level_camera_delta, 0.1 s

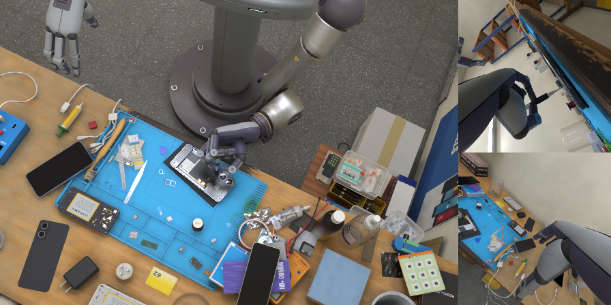R -258 879 591, 0 100 0, -28 0 -96, 106, tips 16 -12 136, 28 115 137, 6 116 138, -18 116 134. L 37 1065 371, -29 3 -96, 96 7 -29, 0, tips 17 -40 113, 24 -61 114, 5 -32 78, -11 -28 71. Camera 1154, 6 93 37, 100 -7 0

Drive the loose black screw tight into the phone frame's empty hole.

R500500500 L499501500500514500501t500491492i499507496m500500501r500500500
